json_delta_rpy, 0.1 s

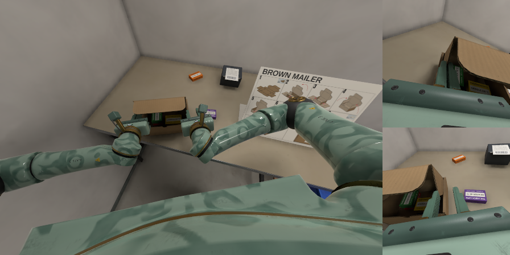R 462 -75 927, 92 0 -38, 2 -100 7, 30. L 502 153 914, 94 -3 -34, -2 -100 5, 2. Base. Camera 136 -11 1350, 51 -9 -85, -17 -98 0

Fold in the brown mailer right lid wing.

{"right": {"position": {"x": 4.3, "y": -8.6, "z": 3.7}, "rotation": {"roll": -1.9, "pitch": 1.8, "yaw": 2.7}, "grip": 0.32}, "left": {"grip": 0.03}}
